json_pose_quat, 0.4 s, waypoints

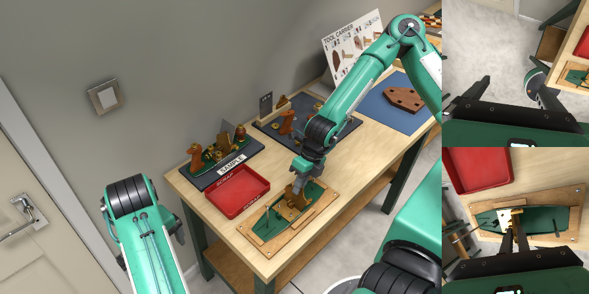R 430 57 86, 3 34 -94, -7 -94 -34, 11. L 463 528 259, 0 0 -100, 0 -100 0, 110. Base. Camera 90 627 894, 56 -46 -69, -69 -72 -9
{"right": {"position": [0.430, 0.057, 0.086], "rotation": [0.174, -0.984, 0.036, -0.007], "gripper": 0.011}, "left": {"position": [0.463, 0.528, 0.259], "rotation": [0.001, 1.000, 0.000, -0.001], "gripper": 0.110}, "base": [0.000, 0.000, 0.000]}

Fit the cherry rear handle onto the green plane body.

{"right": {"position": [0.430, 0.055, 0.091], "gripper": 0.024}, "left": {"rotation": [0.000, 1.000, 0.000, -0.001]}}
